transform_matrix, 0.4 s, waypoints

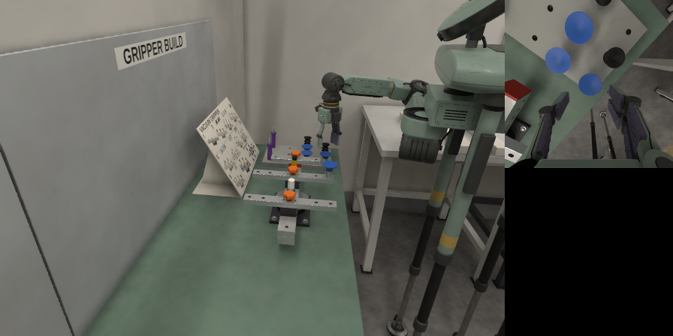R 539 -192 123, -1 1 -100, -67 -74 0, 66. Base. Camera 389 1102 644, 31 -84 -45, -94 -35 -1
matrix: 0.742 -0.671 -0.008 0.539 -0.671 -0.742 0.006 -0.192 -0.010 0.001 -1.000 0.123; gripper: 0.066
base: 0.000 0.000 0.000

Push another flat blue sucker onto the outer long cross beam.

matrix: 0.742 -0.671 -0.004 0.542 -0.671 -0.742 -0.003 -0.199 -0.001 0.005 -1.000 0.066
